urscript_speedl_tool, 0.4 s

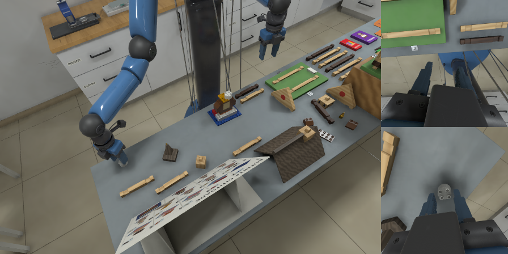R -362 704 387, 0 100 0, -94 0 34, 38. L 295 599 830, 0 100 0, -97 0 -26, 50. Base. Camera 750, -9 80 59, 99 11 0

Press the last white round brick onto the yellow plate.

speedl(in_tool([-0.004, -0.002, 0.031, 0.00, 0.00, 0.00]), a=5) # right
rq_move(175) # right
speedl(in_tool([0.000, 0.000, 0.000, 0.00, 0.00, 0.00]), a=5) # left
rq_move(120) # left
set_base([0.000, 0.000, 0.000])
